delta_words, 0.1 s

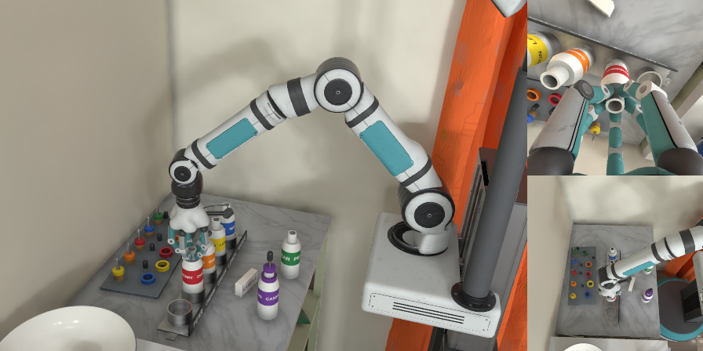R -158 838 1158, 3 100 2, -79 3 -61, 19, tips 0 -17 147, 17 -5 147, 10 14 147, -10 14 146, -17 -6 146. Base. Camera 995, 2 46 89, 100 -4 0

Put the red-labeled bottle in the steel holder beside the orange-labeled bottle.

R down 11 away 1 tipaway 0 close 15t501514492i482508489m490480487r510486490l516505491 B500500500
